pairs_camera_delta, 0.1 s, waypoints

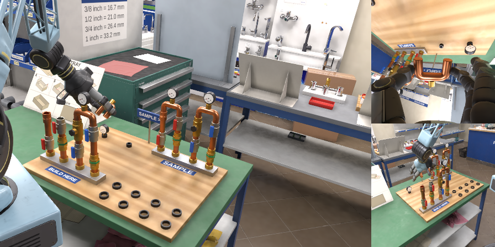R -309 -60 1228, 51 61 60, -64 -18 74, 85, tips 0 -57 176, 30 97 175, 0 51 178, -30 95 176. Base. Camera 718, 9 -90 -42

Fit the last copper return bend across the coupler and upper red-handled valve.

position x=-16 y=-10 z=-10 rotation rx=+5.3 ry=-0.7 rz=-5.0 grip=-14 thumb thumb_x=+0 thumb_y=+33 thumb_z=-5 index index_x=+0 index_y=-3 index_z=+1 middle middle_x=+0 middle_y=-48 middle_z=-13 ring ring_x=+0 ring_y=+0 ring_z=+0 | base forward=+0 left=+0 turn_left=+0.0
